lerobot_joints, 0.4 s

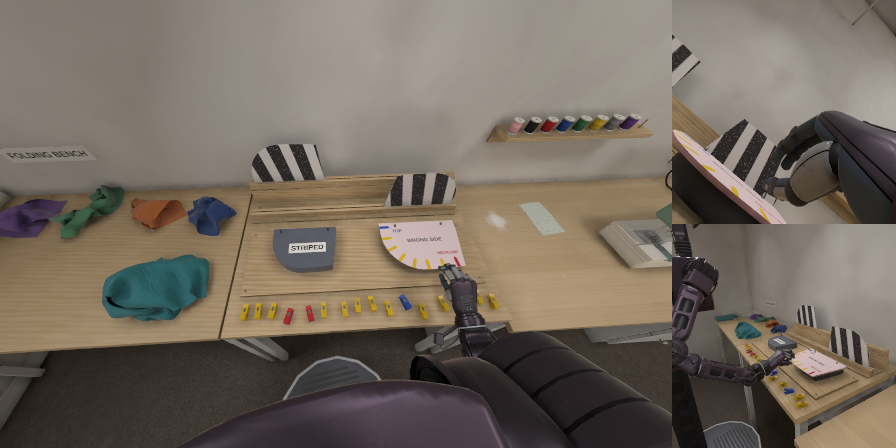R joints -40 20 17 96 14 37 11, 317 -361 93, 88 -12 -46, 46 -3 89, 16, tips 13 25 105, 20 53 105, 5 54 105, -9 34 55, -18 33 50. Torso joints 767. Base. Head -12 53. Camera 121 -18 672, 59 -12 -80, -21 -98 0
{"j1.pos": -39.7, "j2.pos": 19.8, "j3.pos": 17.4, "j4.pos": 96.2, "j5.pos": 14.5, "j6.pos": 37.4, "j7.pos": 11.5, "grip.pos": 20, "thumb_x.pos": 13.0, "thumb_y.pos": 24.8, "thumb_z.pos": 104.7, "index_x.pos": 19.7, "index_y.pos": 53.2, "index_z.pos": 105.0, "middle_x.pos": 5.1, "middle_y.pos": 53.7, "middle_z.pos": 105.4, "ring_x.pos": -8.6, "ring_y.pos": 33.6, "ring_z.pos": 55.5, "little_x.pos": -18.2, "little_y.pos": 32.9, "little_z.pos": 49.8, "t1.pos": 767.3, "forward.pos": 0.0, "left.pos": 0.0, "turn_left.pos": 0.0, "pan.pos": -11.9, "tilt.pos": 53.3}

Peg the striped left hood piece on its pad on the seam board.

{"j1.pos": -36.2, "j2.pos": 22.4, "j3.pos": 17.3, "j4.pos": 100.9, "j5.pos": 15.4, "j6.pos": 25.2, "j7.pos": 11.6, "grip.pos": 37, "thumb_x.pos": 13.0, "thumb_y.pos": 17.8, "thumb_z.pos": 104.7, "index_x.pos": 19.7, "index_y.pos": 60.2, "index_z.pos": 106.0, "middle_x.pos": 5.1, "middle_y.pos": 60.7, "middle_z.pos": 105.4, "ring_x.pos": -8.7, "ring_y.pos": 33.5, "ring_z.pos": 55.5, "little_x.pos": -18.0, "little_y.pos": 33.0, "little_z.pos": 49.8, "t1.pos": 767.3, "forward.pos": 0.0, "left.pos": -0.1, "turn_left.pos": 0.0, "pan.pos": -11.8, "tilt.pos": 53.3}
